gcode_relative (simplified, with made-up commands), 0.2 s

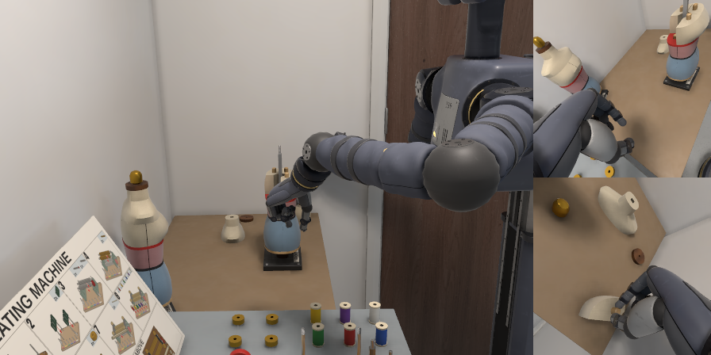R 427 -559 73, -14 -23 -96, 98 10 -17, 2, tips 15 32 124, 16 55 126, 6 43 69, -10 40 61, -21 39 55. L 460 121 262, -15 -21 -97, -82 57 0, 10, tips 14 -29 124, 15 -65 126, 6 -44 74, -10 -40 66, -21 -39 60. Base. Camera 487 1152 680, 3 -96 -29, -100 -2 -3

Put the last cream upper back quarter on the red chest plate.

T1 G91 G1 X0.0 Y0.0 Z0.0 A0.0 B0.0 C0.0 S0.0
T1 M100 (middle) 0.0 0.1 -2.6
T1 M100 (ring) 0.1 -0.1 -2.4
T1 M100 (little) -0.6 0.1 -1.3
T2 G91 G1 X0.0 Y0.0 Z0.0 A0.0 B0.0 C0.0 S10.4
